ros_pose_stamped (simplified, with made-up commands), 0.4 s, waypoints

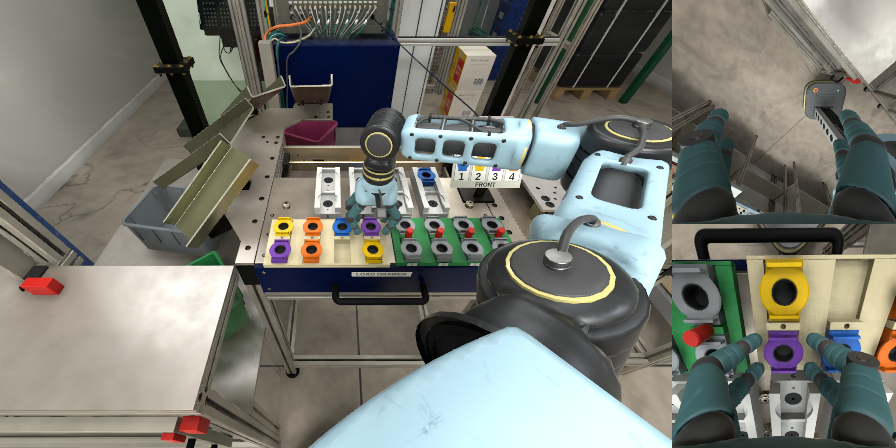R 373 -395 33, 0 0 -100, 67 75 0, 45, tips 19 -30 131, 19 31 131, -19 31 131, -19 -31 131. L 328 464 448, 0 0 -100, 0 -100 0, 112, tips 19 66 131, 19 -66 131, -19 -66 131, -19 66 131. Base. Head -42 48. Camera 110 -53 504, 50 -45 -75, -67 -74 0
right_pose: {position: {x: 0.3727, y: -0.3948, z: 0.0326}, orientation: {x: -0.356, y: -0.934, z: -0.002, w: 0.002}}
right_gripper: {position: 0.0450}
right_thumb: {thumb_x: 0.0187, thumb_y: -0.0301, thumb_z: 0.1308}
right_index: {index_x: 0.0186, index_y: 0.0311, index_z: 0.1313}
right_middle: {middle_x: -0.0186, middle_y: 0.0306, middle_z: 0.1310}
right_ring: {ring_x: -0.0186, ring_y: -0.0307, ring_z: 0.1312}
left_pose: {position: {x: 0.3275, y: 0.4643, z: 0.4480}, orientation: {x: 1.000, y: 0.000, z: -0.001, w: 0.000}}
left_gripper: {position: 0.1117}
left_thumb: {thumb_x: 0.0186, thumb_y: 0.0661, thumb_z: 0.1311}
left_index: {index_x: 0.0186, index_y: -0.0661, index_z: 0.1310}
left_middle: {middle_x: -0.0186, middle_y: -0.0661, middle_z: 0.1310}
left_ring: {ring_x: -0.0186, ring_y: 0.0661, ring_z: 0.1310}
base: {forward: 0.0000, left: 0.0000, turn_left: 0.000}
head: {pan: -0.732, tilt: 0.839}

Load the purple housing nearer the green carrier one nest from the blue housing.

right_pose: {position: {x: 0.3728, y: -0.3949, z: 0.0276}, orientation: {x: -0.356, y: -0.934, z: -0.002, w: 0.000}}
right_gripper: {position: 0.0149}
right_thumb: {thumb_x: 0.0187, thumb_y: -0.0182, thumb_z: 0.1299}
right_index: {index_x: 0.0186, index_y: 0.0157, index_z: 0.1293}
right_middle: {middle_x: -0.0186, middle_y: 0.0153, middle_z: 0.1291}
right_ring: {ring_x: -0.0186, ring_y: -0.0154, ring_z: 0.1293}
left_pose: {position: {x: 0.3274, y: 0.4639, z: 0.4481}, orientation: {x: 1.000, y: 0.000, z: 0.000, w: 0.000}}
base: {forward: -0.0003, left: 0.0001, turn_left: 0.000}
head: {pan: -0.716, tilt: 0.832}
